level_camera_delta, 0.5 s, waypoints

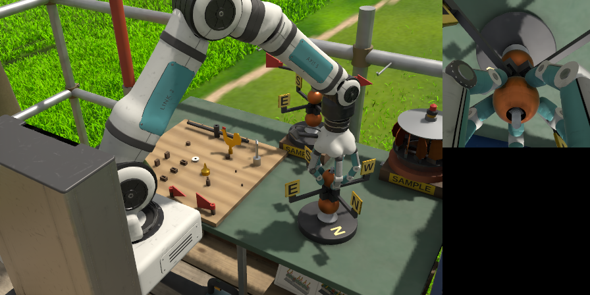R 246 741 989, 0 100 0, 94 0 35, 42, tips 0 -29 146, 28 -9 146, 17 24 147, -17 23 146, -28 -9 146. Base. Camera 901, -3 54 84, 100 5 0

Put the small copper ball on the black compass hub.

R501505500500500500485t500512495i486504494m492488494r507487494l515504494 B500500500
